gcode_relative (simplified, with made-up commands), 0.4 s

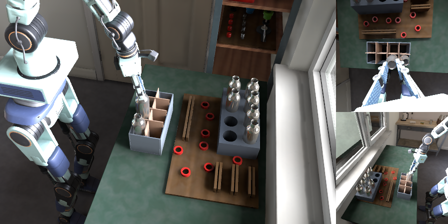R 403 6 251, 16 7 -98, 30 -95 -2, 28. Base. Camera 669 -811 1101, -13 65 -75, 98 21 1

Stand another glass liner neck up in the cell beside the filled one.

G91 G1 X-1.7 Y3.3 Z-47.1 A-0.8 B-0.2 C0.1 S19.9
